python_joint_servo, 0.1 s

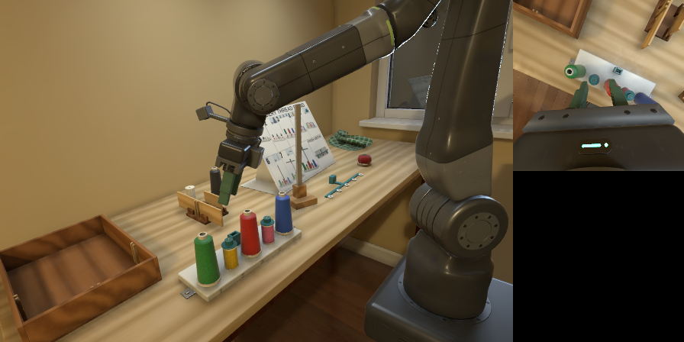R joints -48 11 100 -7 51 23, 408 256 180, 28 16 -95, 48 -88 -1, 40. Torso joints 330. Base. Camera -32 606 419, 67 -66 -33, -72 -69 -7
arm.servo_j([-0.836, 0.194, 1.750, -0.128, 0.888, 0.405])
arm.gripper.move(0.040)
torso.move(0.330)
base.move(0.000, 0.000, 0.000)

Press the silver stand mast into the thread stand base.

arm.servo_j([-0.784, 0.136, 1.677, -0.123, 1.041, 0.430])
